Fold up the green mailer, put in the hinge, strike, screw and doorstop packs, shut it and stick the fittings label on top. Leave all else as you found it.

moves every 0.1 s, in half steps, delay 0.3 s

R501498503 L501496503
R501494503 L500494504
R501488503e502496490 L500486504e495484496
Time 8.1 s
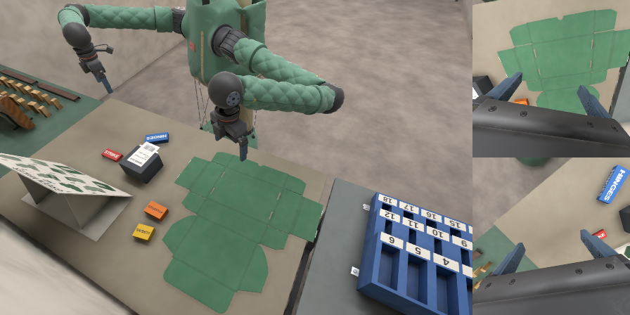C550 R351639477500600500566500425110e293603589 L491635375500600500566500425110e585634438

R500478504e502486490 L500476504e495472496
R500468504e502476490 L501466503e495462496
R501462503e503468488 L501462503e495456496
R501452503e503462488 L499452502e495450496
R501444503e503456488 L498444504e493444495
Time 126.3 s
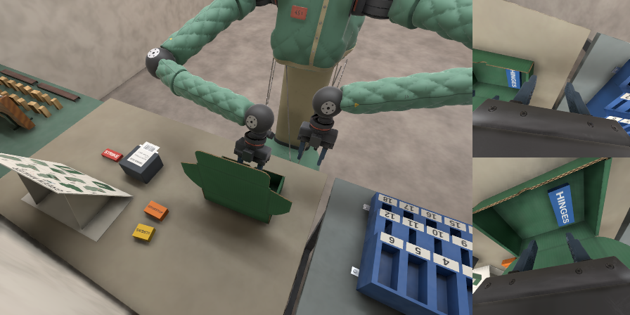C550 R501661366482593469585498447058e423610472 L557654375491597480590500456056e681562369

R401482537502528494500
R398480539502530494500
R398480539502530496500
R400480539502528496500
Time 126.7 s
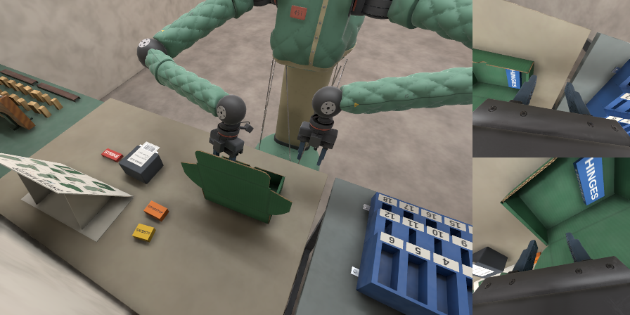C550 R477657375480595475569496428058e411606489 L557654375491597480590499456056e681562369

R398480539502528494500
R401482537502528494500
R399482537502530496500
R401488537502528496500
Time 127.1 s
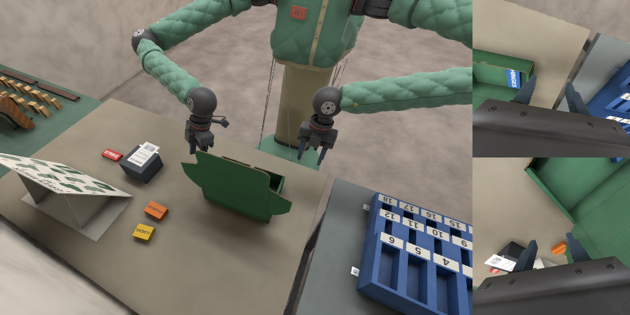C550 R455653383479596481552494415058e403602504 L557654375491597480590499456056e681562369

R398492539502528494500
R400498539502530494500
R403504538502530494500
R403506538502528496500
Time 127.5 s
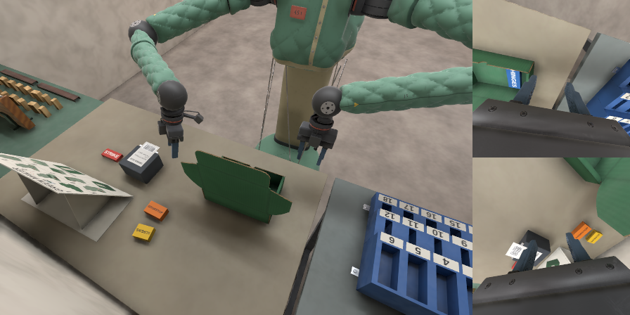C550 R432650391480597487532494405058e398599517 L557654375491597480590499456056e681562369

R398508539502528496500
R401510537502530494500
R403510536502530494500
R403510538502528496500
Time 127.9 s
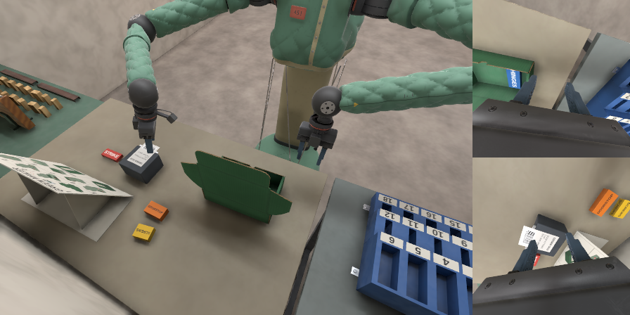C550 R413652398481598492513495401058e396598525 L557654375491597480590499456056e681562369

R405510537502528496500
R405508537502528496500
R403508536502528496500
R403508536502528496500
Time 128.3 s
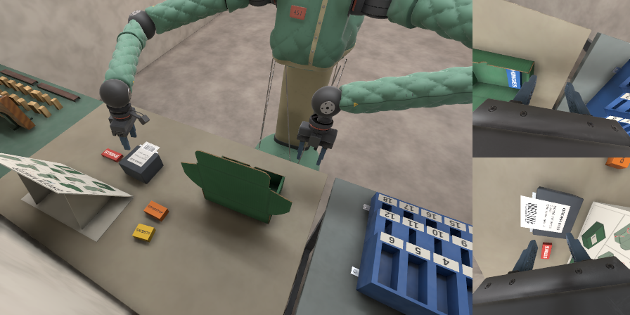C550 R391655406484599498491496400058e395597533 L556654375491597480590499456056e681562369

R403512536502530494500
R408520536502528494500
R428544530501520498500
R450560520500514500500
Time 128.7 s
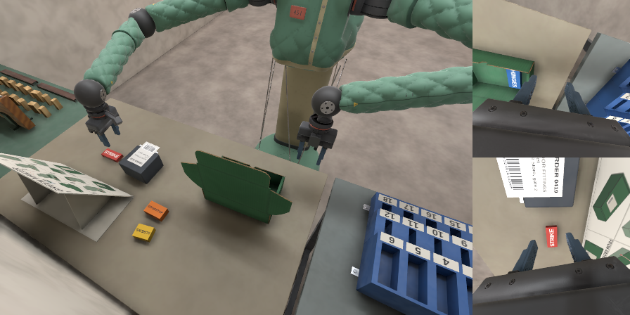C550 R367658414489599503467499406058e394596538 L557654375491597480590499456056e681562369

R478542510500508500500
R497512503
hold
hold
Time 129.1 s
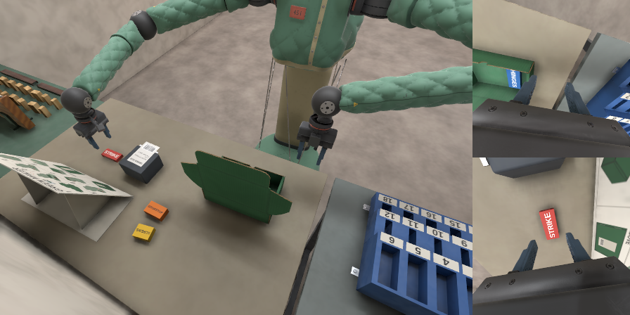C550 R355669419491600505456500410058e395599538 L556654375491597480590499456056e681562369

hold
hold
R502496501
hold
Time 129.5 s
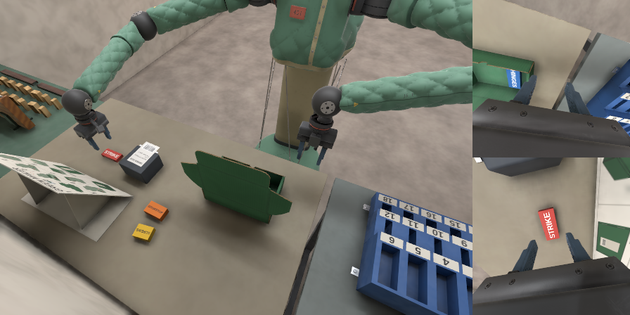C550 R355669419491599505456500410058e395599538 L557654375491597480590499456056e681562369

R504494500
R507494499
hold
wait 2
R502534505500500500503
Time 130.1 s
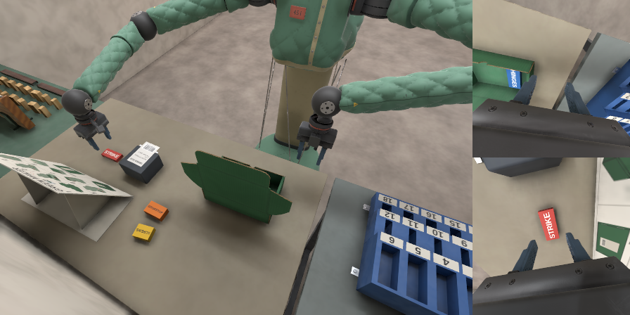C550 R355669419491599505456500410058e395599538 L557654375491597480590499456056e681562369

R500574509
R500586509
R500572504
R501552503
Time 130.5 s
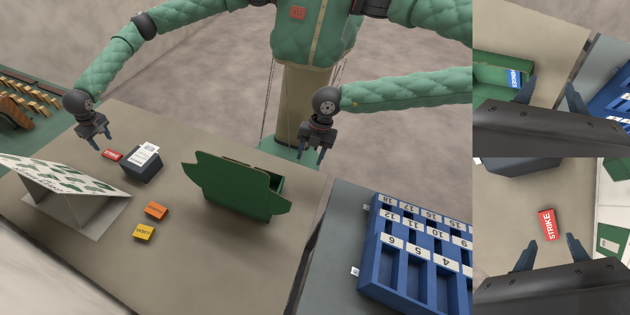C550 R355672419491599505456500410060e395600538 L557654375491597480590499456056e681562369

R504534502
R502512501
R502498501
hold
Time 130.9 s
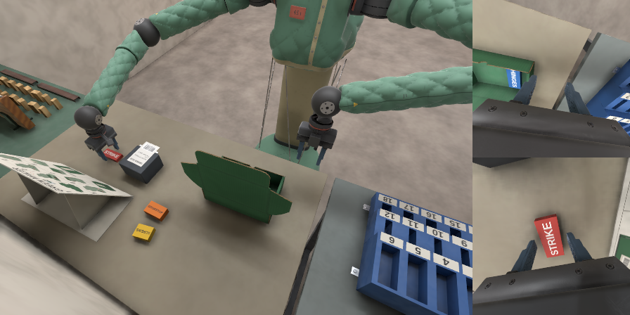C550 R355689420491599505456501410061e397607536 L556654375491597480590499456056e681562369

hold
R502496501500500500476
hold
hold
hold
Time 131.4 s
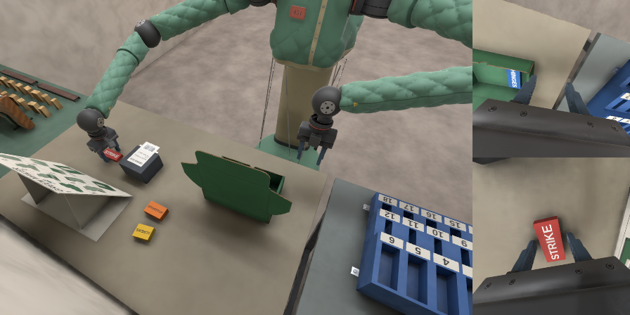C550 R355691420491599505456500410061e397607536 L557654375491597480590499456056e681562369

hold
hold
R504492502499500502495
R504472500
R504446500500500500500
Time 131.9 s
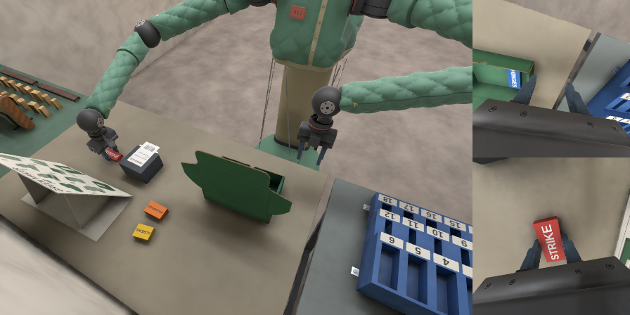C550 R355691420491599505456500410039e397607536 L557654375491597480590499456056e681562369

R504416500
R504406500
R504434502
R504476502
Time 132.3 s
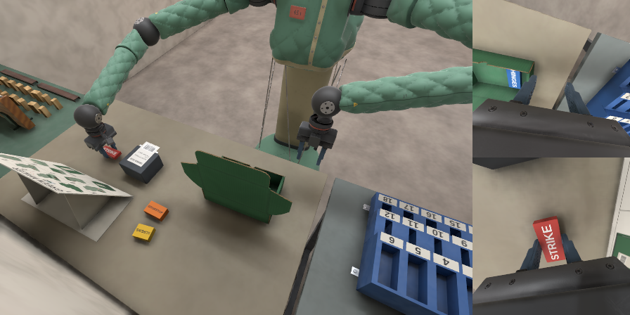C550 R355684420491599505456500410039e396605537 L556654375491597480590499456056e681562369

hold
hold
hold
hold
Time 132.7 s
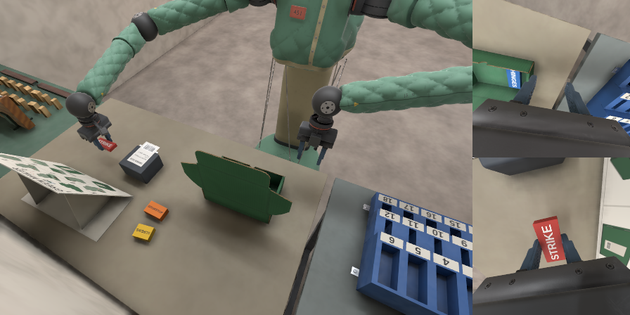C550 R355673420491599505456500410039e395601539 L557654375491597480590499456056e681562369

R545474498500490500500
R586452492500480500500
R601442489500476500500
R600444491500476500500
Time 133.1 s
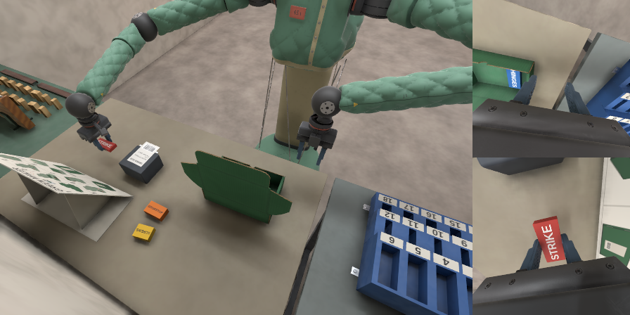C550 R356673420491599505457500410039e395601539 L556654375491597480590499456056e681562369

R602444490500474500500
R600446491501474498500
R598446490501476498500
R600446491500476500500
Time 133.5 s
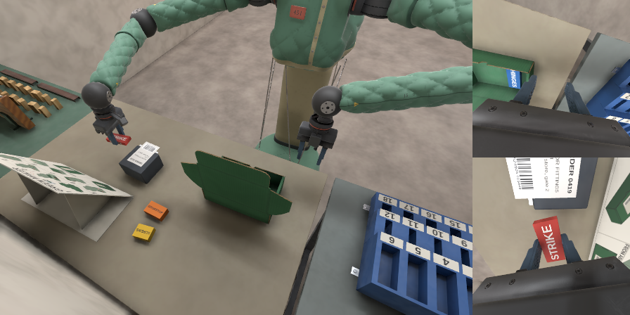C550 R380660417489599502476500403039e394597543 L557654375491597480590499456056e681562369

R602444490500474500500
R602444490501474498500
R602444490501476498500
R601446489500476500500
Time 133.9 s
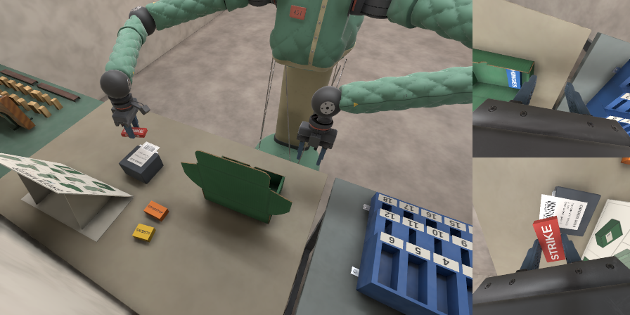C550 R398651415489599501492500400039e394596542 L556654375491597480590499456056e681562369

R600446491500476500500e504490451
R602446490500474500500e505492448
R603448488500474500500
R603456484501474498500
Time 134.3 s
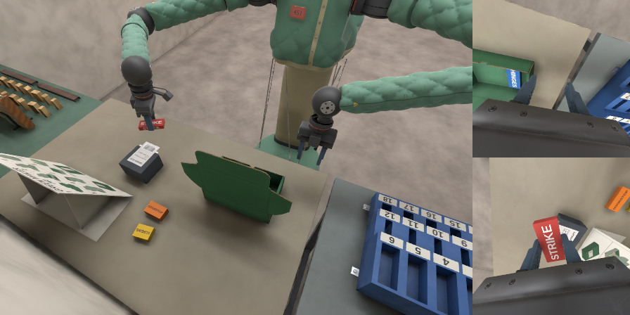C550 R420640413489599499511500401039e394595537 L557654375491597480590499456056e681562369

R603472473501470498500
R600494461500468500500
R591518450500468500500
R586534444500466500500
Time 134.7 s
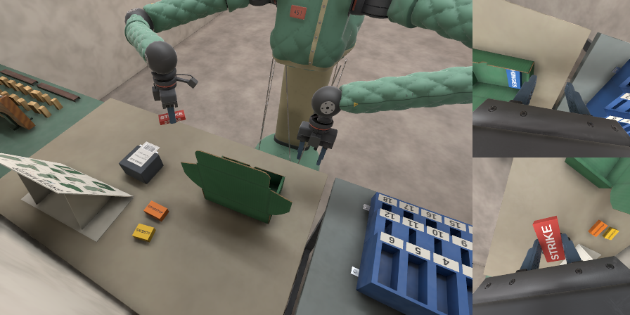C550 R441630409490599497530500405039e395593527 L557654375491597480590499456056e681562369

R582542442500466500500
R580544441500466500500
R581544439498466499500
R581544439498466499500
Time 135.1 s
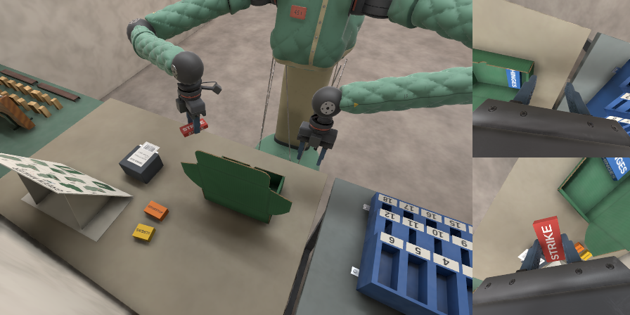C550 R461635398491599495553500415039e400597510 L557654375491598480590499456056e681562369

R578544442498468499500
R580544441498468499500
R580544441500466500500
R575546443500468500500
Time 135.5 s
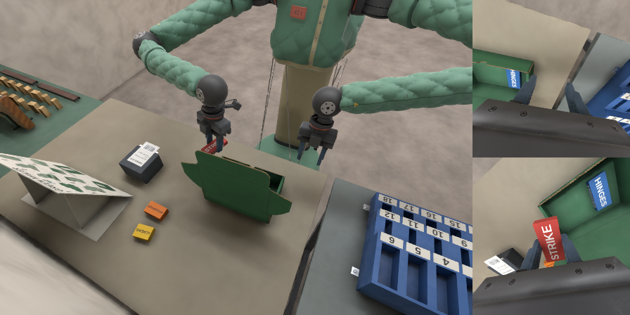C550 R478646385493599493573500432039e408603493 L557654375491597480590499456056e681562369

R565560450498472499500
R546566464498480499500
R525544483498488499500
hold
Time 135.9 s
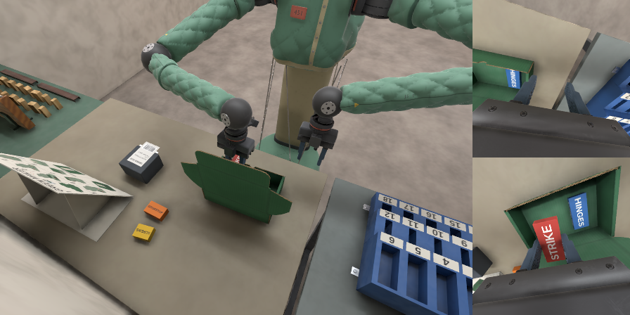C550 R495657371495600492587500451039e419608477 L557654375491597480590499456056e681562369

hold
R498496504
hold
hold
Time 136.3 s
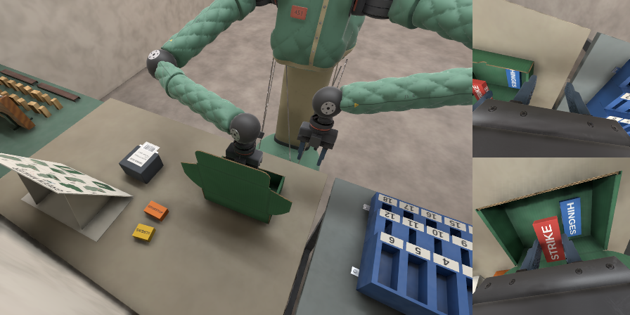C550 R500665368496599491591500458039e424611472 L557654375491597480590499456056e681561369

hold
hold
R496496505
R496498505
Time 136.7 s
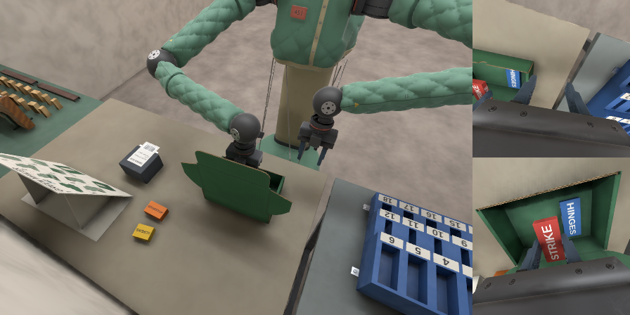C550 R500665367496599491591500458039e424612472 L557654375491597480590500456056e681562369

hold
hold
hold
R497536501
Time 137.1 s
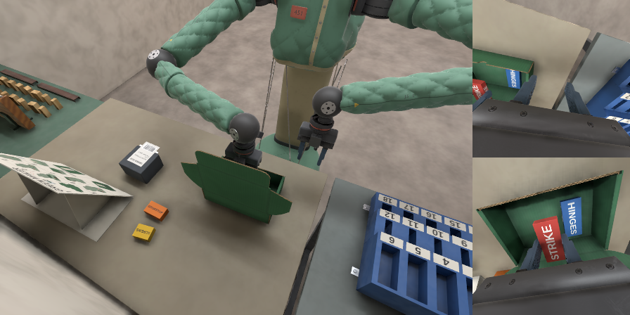C550 R500665368496599491591500458039e424612472 L557654375491597480590499456056e681562369

R496574500
R496588500
R496574498
R497562501
R499544502
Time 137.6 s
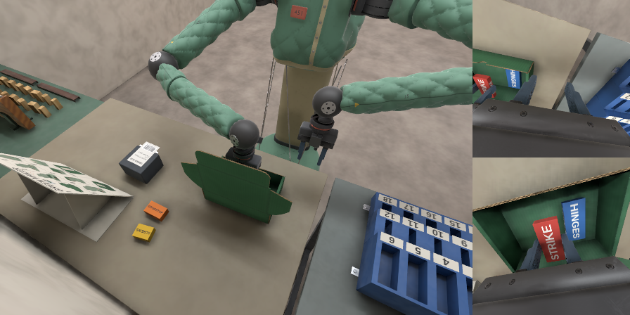C550 R499674367496600491591500458039e425615473 L557654375491597480590500456056e681562369

R499528502
R499514502
R499504502
hold
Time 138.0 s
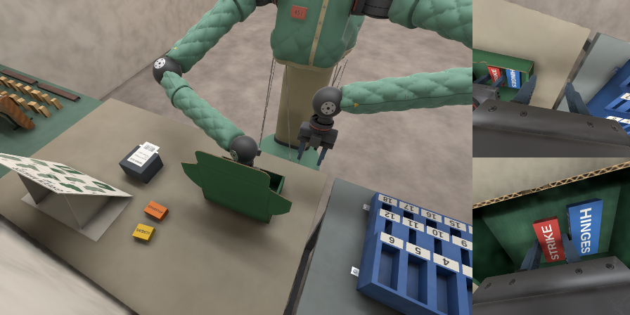C550 R499688367496600491591500458039e427621474 L557654375491597480590499456056e681562369

hold
R498500504500502500510
R498500504500502500508
hold
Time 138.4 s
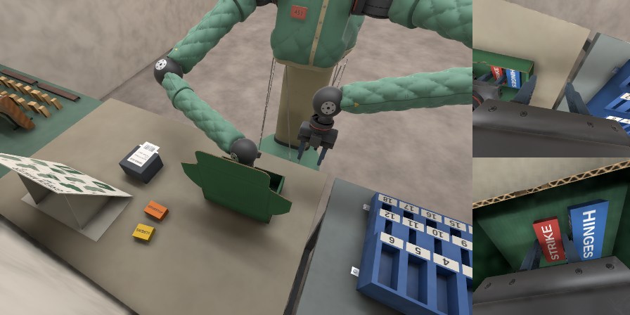C550 R499690367496599491591500458039e428622474 L557654375491597480590499456056e681562369

hold
R501472503
R500428504
R499396506e491468490
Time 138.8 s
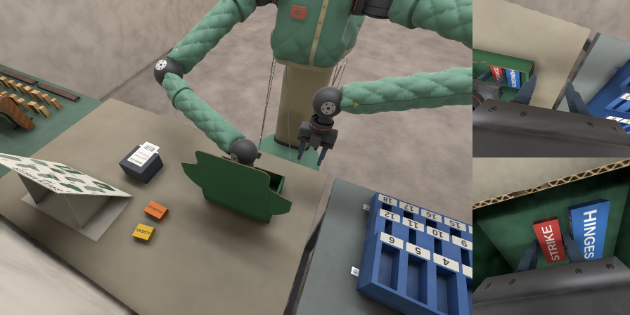C550 R499690367496600491590500457047e428622474 L557654375491597480590499456056e681562369

R499388508500502500500
R494392508500506500500
R488390508500512500500
R481390509499518502500
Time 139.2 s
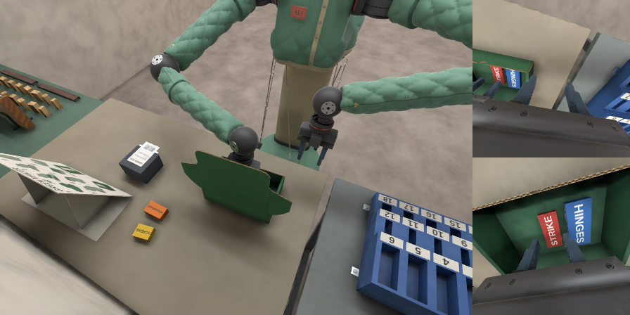C550 R499675367496599491590500457047e425617474 L557654375491597480590499456056e681562369

R475394513499522502500
R469392515499526502500
R471396516500528500500
R472396514500526500500
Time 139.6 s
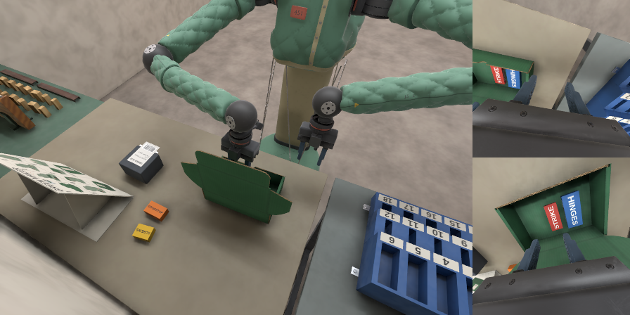C550 R496652369494599491585501448047e422607473 L557654375491597480590499456056e681562369

R469394515501526503500e490442493
R469394515501528503500e484416497
R472394514499528502500e483392499
R471394516499526502500e486384503
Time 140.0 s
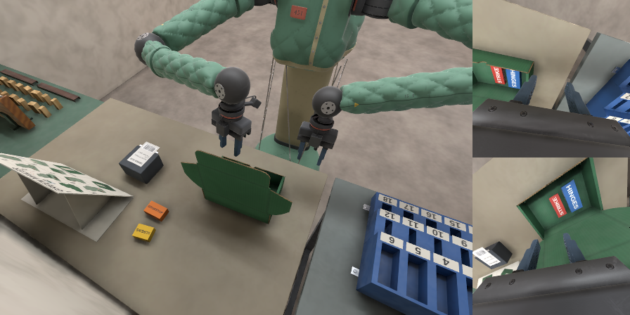C550 R490629372492599492573501432047e418597474 L557654375491597480590499456056e681562369

R469394517499528502500e488392508
R469394515500528500500e493394512
R469394515500528500500e497404512
R463406510499530502500e501410513
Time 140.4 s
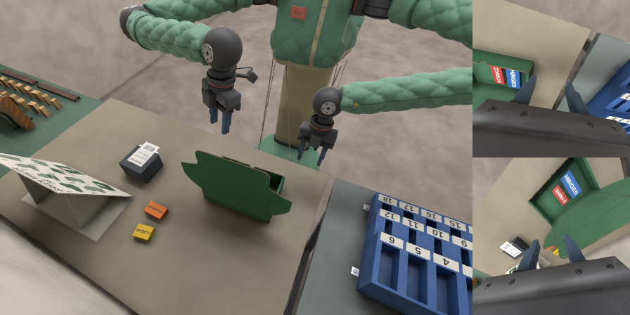C550 R482604375488599494555502417047e412568477 L557654375491597480590499456056e681562369

R456430505499532502500e502436512
R446472494499532502500e503472503
R441528481499530502500
R439566474499528502500
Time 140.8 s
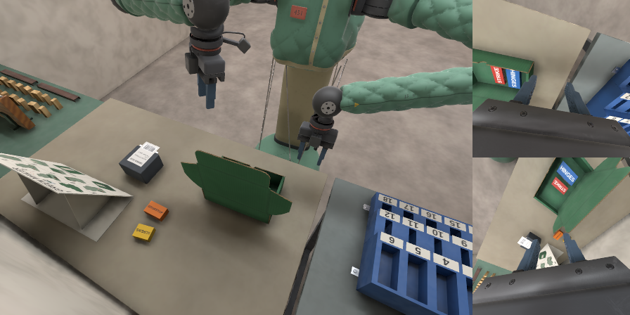C550 R476587376486599496538502407047e411552480 L557654375491597480590499456056e681562369

R440582472499526502500
R442584473499524502500
R444582473499524502500
R446584474499524502500
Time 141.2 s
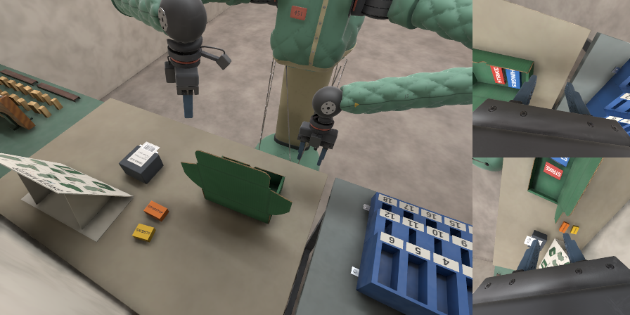C550 R462597370484599500514502401047e410553482 L557654375491598480590499456056e681562369

R447582472499524502500
R445582472498524504500
R445586472498524504500
R446584470497524501500
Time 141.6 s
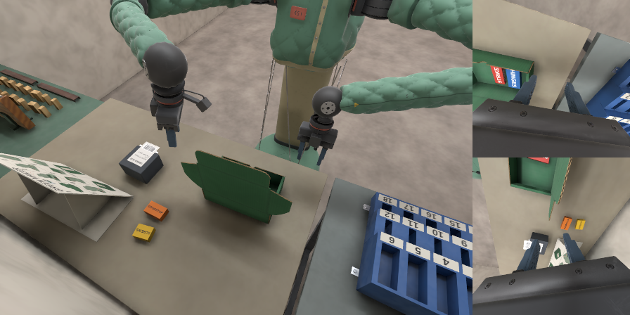C550 R451613365484599503498502400047e410560481 L557654375491597480590499456056e681562369

R445584472497524501500
R445584472499524502500
R447582472499524502500
R448584473497522501500
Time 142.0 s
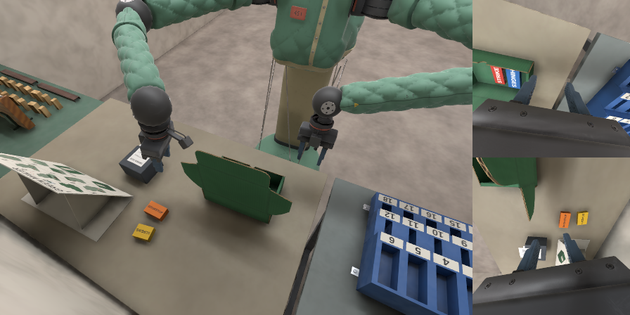C550 R439632358483598505479502402047e412569477 L557654375491597480590499456056e681562369

R448584473497522503500
R455588478498518504500e538548458
R469594486499512502500e538548458
R480574496499508502500e531544468
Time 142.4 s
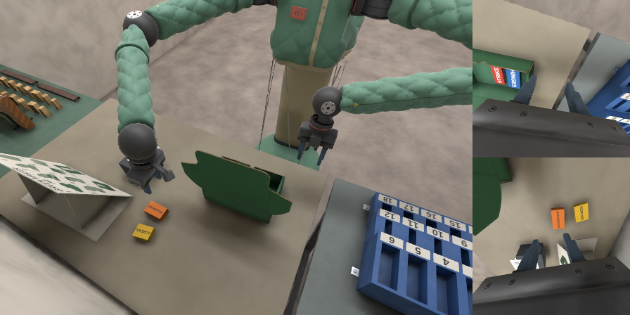C550 R426653350483598508460501408047e416580471 L557654375491597480590499456056e681562369

R494534499
R497502501
R501494503498498499500
hold
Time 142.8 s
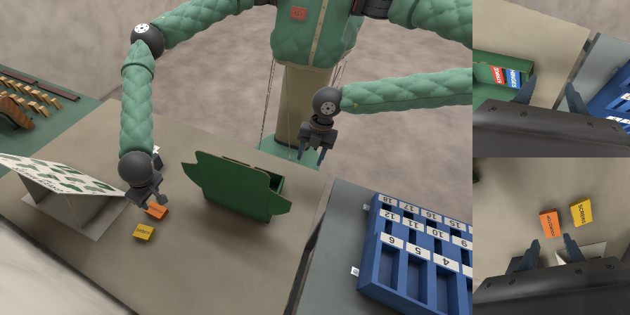C550 R421669348483598510454501411047e420587468 L557654375491598480590499456056e681562369

R501498503
hold
hold
hold
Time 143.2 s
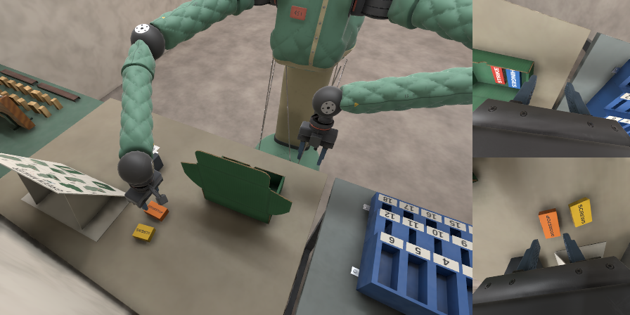C550 R421668348483598509455500411047e420587468 L557654375491597480590499456056e681562369

R500496504500500500518
hold
hold
hold
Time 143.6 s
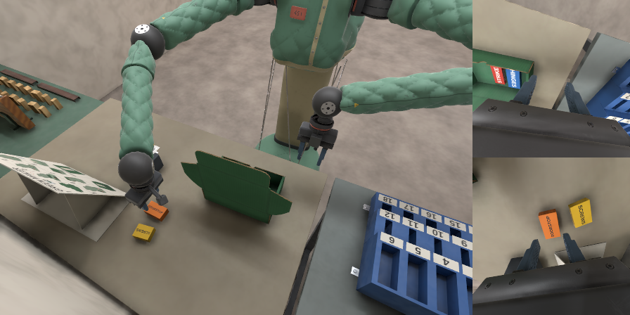C550 R421669348483598509455500411047e420587468 L557654375491597480590499456056e681562369

R497518503500502500500
R493558506500504500500
R492582508
R492582508
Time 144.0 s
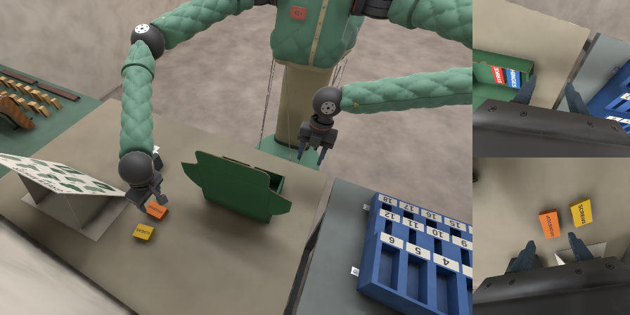C550 R421670348483598509454500411065e420588468 L557654375491597480590499456056e681562369

R496562505
R498544506
R500524504
hold
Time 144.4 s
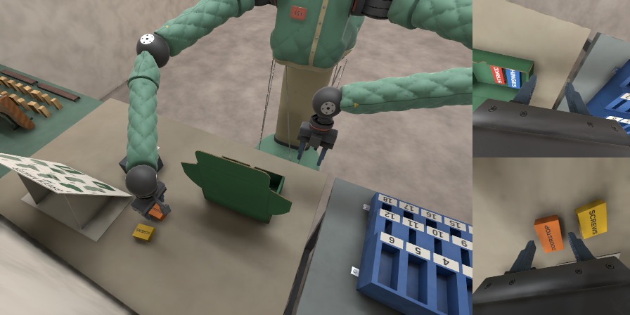C550 R419685349483598510453501412065e422594467 L557654375491597480590499456056e681562369

R499498502
hold
hold
R501496503500500500476
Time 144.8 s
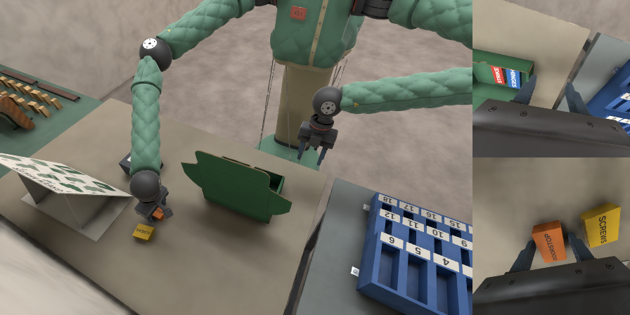C550 R419690349483598509453500412065e424598466 L557654375491597480590499456056e681562369

hold
hold
hold
hold
hold
